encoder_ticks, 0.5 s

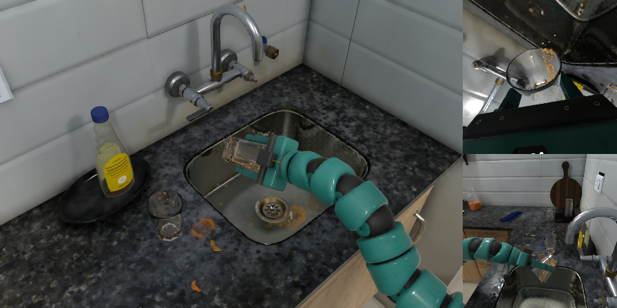R joints 45 7 -13 27 -15 -20 -58, 651 -606 95, 70 -60 -40, 24 72 -65, 67. Torso joints 675. Camera 638 101 806, 5 -70 -71, -100 -7 0
2566,2126,1902,2352,1872,1819,1386,67,675

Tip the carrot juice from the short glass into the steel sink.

2591,2116,1871,2349,1880,1855,1434,58,675
